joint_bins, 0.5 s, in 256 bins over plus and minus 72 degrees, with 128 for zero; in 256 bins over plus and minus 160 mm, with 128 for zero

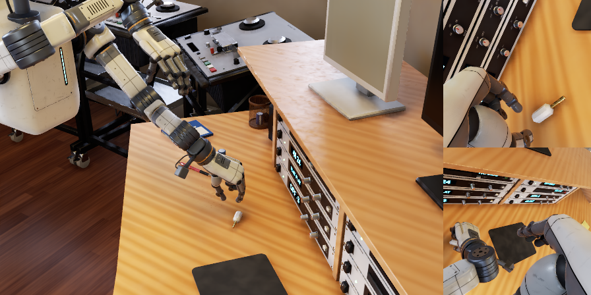R joints 114 7 -84 92 -103 95 -96, 437 74 398, 0 0 -100, 100 0 0, 96, tips 15 -12 123, 21 106 124, 4 106 125, -13 107 122, -28 104 102. L joints 40 7 -38 68 -9 -82 46, 566 143 71, -6 23 -97, -95 -32 -2, 13, tips 15 -27 125, 16 -67 126, 7 -43 74, -10 -40 66, -21 -39 59. Torso joints 589. Camera 1234 -878 916, -49 72 -49, 83 55 -2

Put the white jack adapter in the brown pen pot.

128 128 128 128 128 128 128 255 128 128 128 128 128 128 128 128 128 128 128 128 128 128 128 130 125 127 121 128 131 127 35 128 128 128 128 128 128 128 128 128 128 128 128 128 128 128 128
